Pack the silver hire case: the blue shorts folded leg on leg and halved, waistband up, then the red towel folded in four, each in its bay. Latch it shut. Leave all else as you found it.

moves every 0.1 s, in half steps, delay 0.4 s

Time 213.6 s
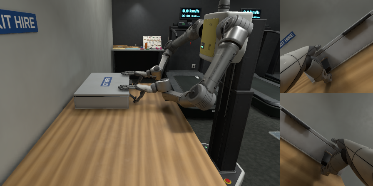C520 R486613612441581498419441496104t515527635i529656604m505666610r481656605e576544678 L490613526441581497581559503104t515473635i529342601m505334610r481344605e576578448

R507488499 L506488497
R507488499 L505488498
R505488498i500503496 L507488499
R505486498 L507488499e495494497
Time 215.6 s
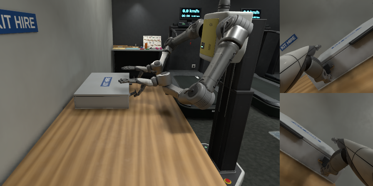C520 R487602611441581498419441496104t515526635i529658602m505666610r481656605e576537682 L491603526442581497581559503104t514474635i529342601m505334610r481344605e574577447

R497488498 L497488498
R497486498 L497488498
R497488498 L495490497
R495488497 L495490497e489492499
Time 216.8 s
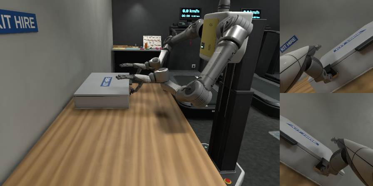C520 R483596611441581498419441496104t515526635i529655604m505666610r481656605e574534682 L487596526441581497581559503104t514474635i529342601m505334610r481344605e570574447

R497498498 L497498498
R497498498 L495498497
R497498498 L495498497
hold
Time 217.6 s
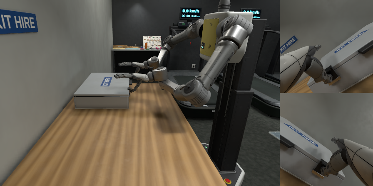C520 R480594611441581498419441496104t514525635i529655604m505666610r481656605e573534682 L484595526442581497581559503104t514476635i529342601m505334610r481344605e569573447

R526502499e507498504 L528504499
R531500499e510500506 L532502500
R531502499e510500506 L532502500
R530500500 L528502499
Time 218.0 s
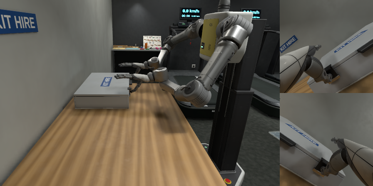C520 R482595611442581497419442496104t515526635i529655604m505666610r481656605e574534682 L485596526442581498581559504104t514474635i529342601m505334610r481344605e569574447

R525500500 L523500499
R519500499 L519500499
R514498499 L514500499e500500500
R510498499 Le497498501
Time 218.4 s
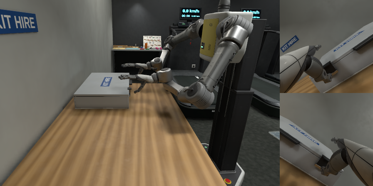C520 R488596611441581497419441496104t515527635i529655604m505666610r481656605e576533683 L492597526441581498581559503104t515474635i529342601m505334610r481344605e573576446

hold
L503498499
hold
hold
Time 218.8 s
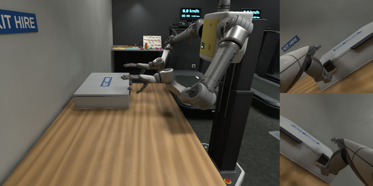C520 R491596612441581497419441496104t515527635i529655604m505666610r481656605e578533684 L495597527441581498581559504104t515474635i529342601m505334610r481344605e575577446

hold
R502498485 L513490489501498498500t495532499i497535528m502551525r507546526
R504500472 L522482480t495534499i496543532m502550525r507543526
R504502461 L529474468500500496500t496527498i497532522m501532513r505530515
R504504452499502502500e476532473 L535466462499500493500t498511498i499512507m500511502r501507503e509486464
R502506446 L534462459500500491500i499507503m500506501e507482463
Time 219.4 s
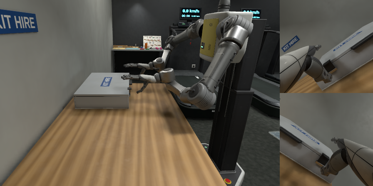C520 R491596611441581497419441496104t515527635i529655604m505666610r481656605e578533684 L495596527441581498581559504104t514475635i529344603m505337613r482346608e575577446

R503506445 L531460460500500491500e509484464
R502506444 L530458459499500493500t500501500e508482465
R500506443 L526458457499498493500e506480464
R499506444 L523456458500498491500e503478465
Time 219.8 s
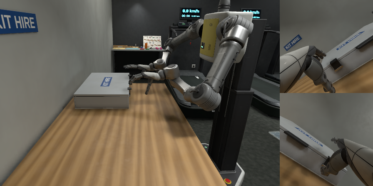C520 R492597602441581497419441497104t515527635i529655604m505666610r481656605e575539680 L502590520445584498583555504104t509509633i525383633m506384635r488386631e578575440

R496506445 L522456457500500491500
R493504448 L522456457500500491500
R486504451 L522456460499500493500
R477502460 L520458463499500493500
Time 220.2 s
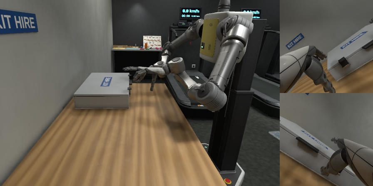C520 R492599590441581497419441497104t515527635i529655604m505666610r481656605e570547673 L508582511450587498587550505104t509510633i524390636m506387636r488387632e580571432

R468502466e468506466 L518466469499500493500
R470500476 L514476478
R478498486 L509484484499498497500e508504498
R489498496 L507492492e507510504
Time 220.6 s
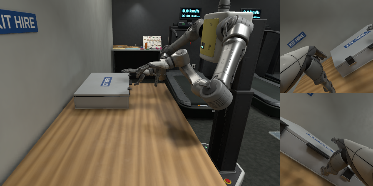C520 R489601579441581497419441497104t515527635i529655604m505666610r481656605e565554664 L513572502456590499590544504104t509510633i524390636m506387636r488387632e582566424

Le502504501
L502498501
R503498499
hold
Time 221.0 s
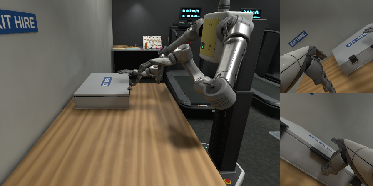C520 R483601574441581497419441497104t515527635i529655604m505666610r481656605e560555658 L515568497459591499591541505104t509510633i524390636m506387636r488387632e583563420

hold
L503498502
L503498504
L503498504
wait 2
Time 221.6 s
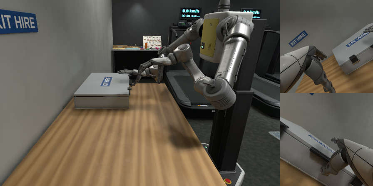C520 R482601574441581497419441497104t515527635i529655604m505666610r481656605e559555658 L515568497459591498591541505104t509510633i524390636m506387636r488387632e583564420

hold
R502496501
R503496504
R503494504501500498500
R503494502
R503492499
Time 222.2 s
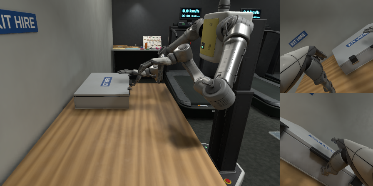C520 R482601574441581497419441497104t515527635i529655604m505666610r481656605e560555658 L516568497459591498591541505104t509510633i524390636m506387636r488387632e583564421

R502494501
R502494501
R502492501
hold
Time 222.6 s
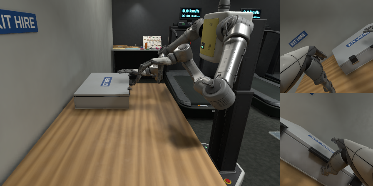C520 R483600575442581497419442496104t515527635i529655604m505666610r481656605e559555659 L516568498459591498591541505104t509510633i524390636m506387636r488387632e583564421

R503494499
R503492499
R500492500
R500494500
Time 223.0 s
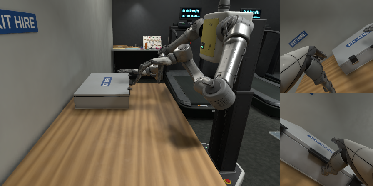C520 R483599575442581498419442496104t515527635i529655604m505666610r481656605e559554659 L516568497459591498591541505104t509510633i524390636m506387636r488387632e583564421

R503494499
R503492499
R503492499
hold
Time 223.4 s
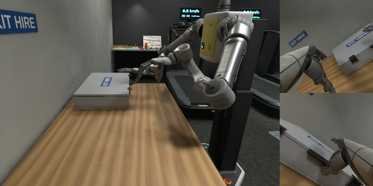C520 R483598575442581498419442496104t515527635i529655604m505666610r481656605e559554659 L516568497459591498591541505104t509510633i524390636m506387636r488387632e583564421

hold
hold
R502496501
hold
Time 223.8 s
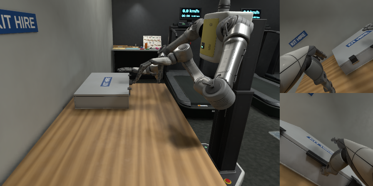C520 R483597575442581498419442496104t515527635i529655604m505666610r481656605e559554659 L516568497459591498591541505104t509510633i524390636m506387636r488387632e583564421

R502496501
R503494499
hold
R500494500
hold
R503494499
R503494499
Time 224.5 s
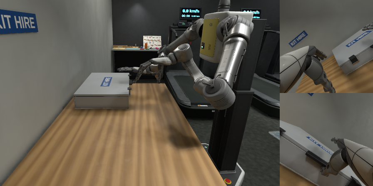C520 R483596575442581498419442496104t514525635i529655604m505666610r481656605e559553659 L515568497459591498591541505104t509510633i524390636m506387636r488387632e583564421

R503494499
R502494501
R502494501
hold
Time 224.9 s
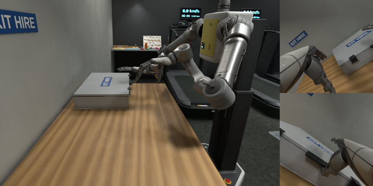C520 R483596575442581498419442496104t514524635i529655604m505666610r481656605e559553660 L516568497459591498591541505104t509510633i524390636m506387636r488387632e583564421

hold
R503496499t501504499e490490501
Re476472502
Re463458500
Re458450497
Rt499494500i500494507m500491508r502490510e459450495
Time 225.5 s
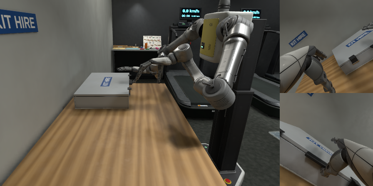C520 R482596575442581497419442497104t514523635i529655604m505666610r481656605e559553660 L516568497459591498591541505104t509510633i524390636m506387636r488387632e583564421

R511502501t495466498i497460529m502448526r507455526e472466496
R522510501t494459494i497463527m502451522r507460523
R538508505t496474496i497476515m501471511r504476511
R552500509t499496499i499489505m500491501r501494502
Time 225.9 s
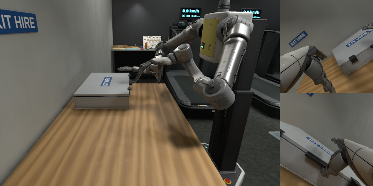C520 R482595575441581497419441497104t514522635i529655605m505665610r481656606e552546659 L515568498459591498591541505104t509510633i524390636m506387636r488387632e583564421

R557492513t501505502e519500520
R556488518e518494521
R549480523500500496500
R542470528499500493500
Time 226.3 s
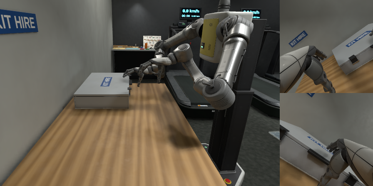C520 R488597576442581497419442497104t508485631i525618633m507617635r488615631e551543660 L515568497459591498591541505104t509510633i524390636m506387636r488387632e583564421

R533462532500498491500
R526460535500500491500
R522458535500500491500e514450536
R521456537502500492500e514444536
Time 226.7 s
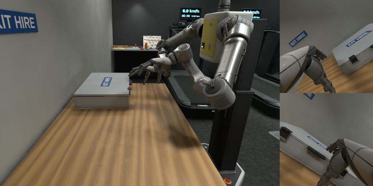C520 R500593580443582497418443496104t509490633i525613635m507613635r489613631e555542665 L516568497459591498591541505104t509510633i524390636m506387636r488387632e583564421

R518456538502500492500
R515456538499500493500
R515456538499500493500
R514456540500500491500
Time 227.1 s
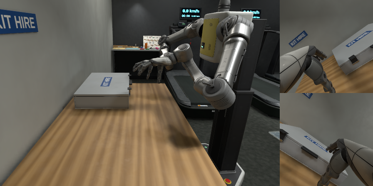C520 R505585588449586497414449496104t509490633i525612635m507613635r489613631e560533674 L516568498459591498591541505104t509510633i524390636m506387636r488387632e583564421

R511462534501500494500e522436526
R508472523500500496500e507440513
R505478516500500496500e480414498
R504480518500500496500e463380484
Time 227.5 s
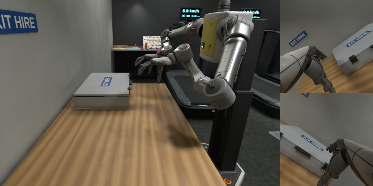C520 R509576596454589497411454496104t509490633i525612635m507613635r489613631e566521682 L516568498459591498591541505104t509510633i524390636m506387636r488387632e583564421

R503480515500500496500e456372473
R504482518502500497500e465392469
R502490513e483440481
R503494504
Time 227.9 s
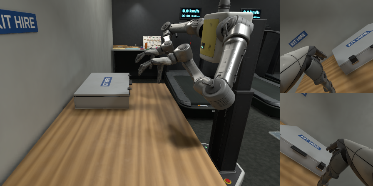C520 R510570602457590497410457495104t509490633i525612635m507613635r489613631e567505685 L516568498459591498591541505104t509510633i524390636m506387636r488387632e583564421

hold
hold
hold
hold
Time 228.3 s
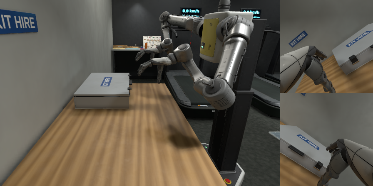C520 R510567605459591497409459495104t509490633i525612635m507613635r489613631e561484680 L516568497459591498591541505104t509510633i524390636m506387636r488387632e583564421

hold
hold
hold
hold
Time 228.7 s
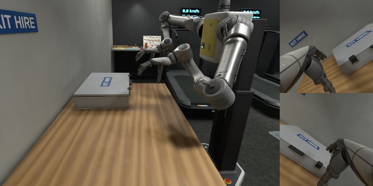C520 R510567605459591498409459495104t509490633i525612635m507613635r489613631e561484680 L515568498459591498591541505104t509510633i524390636m506387636r488387632e583564421

hold
hold
hold
hold
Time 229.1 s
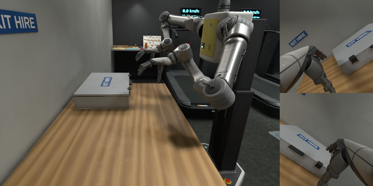C520 R510567605459591498409459495104t509490633i525612635m507613635r489613631e561484680 L516568498459591498591541505104t509510633i524390636m506387636r488387632e583564421

done
